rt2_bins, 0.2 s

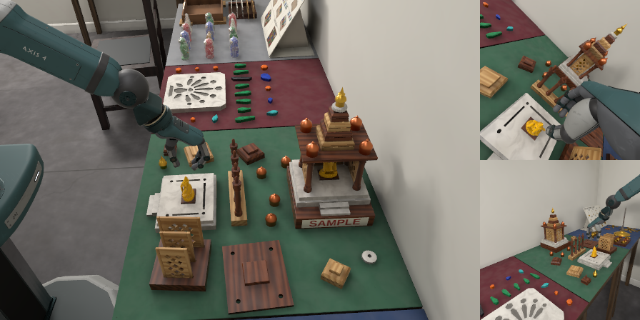R 550 65 151, -15 1 -99, 99 6 -15, 27, tips 15 26 125, 23 67 125, 6 67 125. Base. Camera 685 -630 766, -1 75 -66, 100 -2 -4

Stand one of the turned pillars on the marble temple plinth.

0 148 120 147 127 120 125 184 128 128 128 128 128 128 128 128 128 128 128 128
